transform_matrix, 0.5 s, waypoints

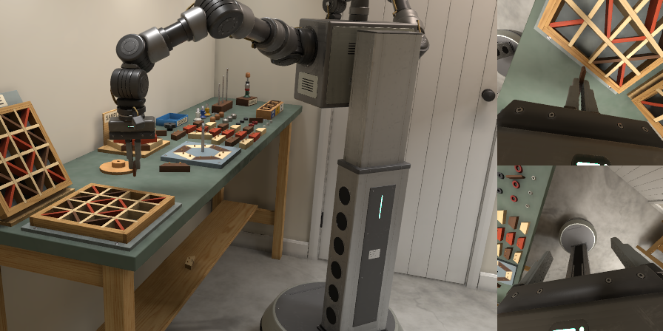R 367 -120 304, 0 0 -100, 0 -100 0, 110. L -128 792 95, 3 -4 -100, 28 96 -3, 6. Base. Camera -1379 1088 505, 85 -42 -30, -43 -90 5
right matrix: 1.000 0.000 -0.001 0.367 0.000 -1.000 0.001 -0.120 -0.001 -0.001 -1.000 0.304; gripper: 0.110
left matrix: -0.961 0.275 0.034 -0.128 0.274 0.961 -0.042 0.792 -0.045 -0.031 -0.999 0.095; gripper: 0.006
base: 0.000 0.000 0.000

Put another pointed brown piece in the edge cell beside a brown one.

right matrix: 1.000 0.001 0.000 0.367 0.001 -1.000 0.000 -0.120 0.000 0.000 -1.000 0.304
left matrix: -0.996 -0.049 0.080 -0.185 -0.049 0.999 0.006 0.810 -0.081 0.002 -0.997 0.068; gripper: 0.000
base: 0.000 0.000 -0.001
